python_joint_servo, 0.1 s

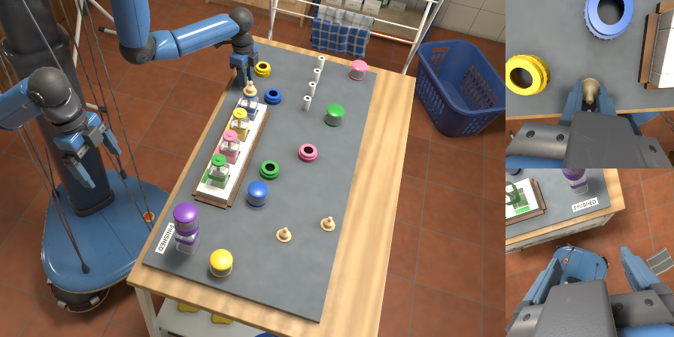R joints -29 -5 138 0 -114 0, 375 -54 1081, 28 16 -95, 48 -88 0, 94. L joints 80 -7 103 8 -92 -59, 165 536 876, 14 5 -99, 36 -93 1, 24. Torso joints 802. Base. Camera 1055 -232 1950, -44 42 -80, 62 78 7
right.servo_j([-0.499, -0.082, 2.409, 0.002, -1.997, 0.002])
right.gripper.move(0.094)
left.servo_j([1.400, -0.117, 1.790, 0.132, -1.600, -1.026])
left.gripper.move(0.024)
torso.move(0.802)
base.move(0.000, 0.000, 0.000)

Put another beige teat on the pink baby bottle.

right.servo_j([-0.498, -0.082, 2.410, 0.002, -1.996, 0.001])
left.servo_j([1.394, -0.115, 1.885, 0.132, -1.695, -1.006])
left.gripper.move(0.019)
